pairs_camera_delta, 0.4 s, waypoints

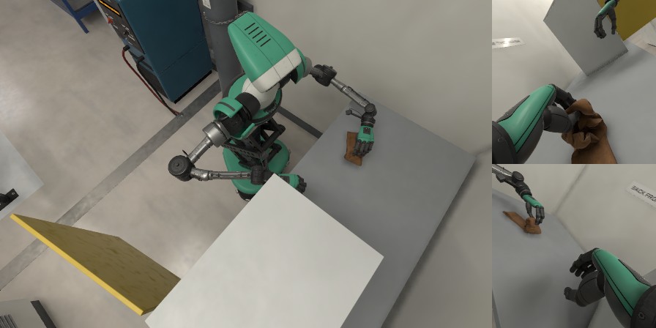R 222 97 1068, 42 39 82, 91 -11 -41, 32, tips 15 23 124, 21 70 125, 4 70 125, -13 71 122, -27 72 109. L 565 -61 1223, -12 83 55, 28 -50 82, 0, tips 19 -48 121, 23 -63 127, 4 -60 126, -13 -53 122, -28 -54 109. Base. Camera 1993, -5 -40 -91

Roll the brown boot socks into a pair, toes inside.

R: position x=+0 y=+0 z=+0 grip=-1 thumb thumb_x=+0 thumb_y=+0 thumb_z=+0 index index_x=+0 index_y=+0 index_z=+0 middle middle_x=+0 middle_y=+1 middle_z=+0 ring ring_x=+0 ring_y=+1 ring_z=+0 little little_x=+0 little_y=+1 little_z=+0 | L: position x=+21 y=-30 z=+37 rotation rx=-12.7 ry=-4.0 rz=+2.1 thumb thumb_x=+2 thumb_y=-31 thumb_z=-20 index index_x=-4 index_y=+28 index_z=-13 middle middle_x=+1 middle_y=+15 middle_z=-7 ring ring_x=+0 ring_y=+0 ring_z=+0 little little_x=+0 little_y=-1 little_z=+0 | base forward=+0 left=+0 turn_left=+0.0
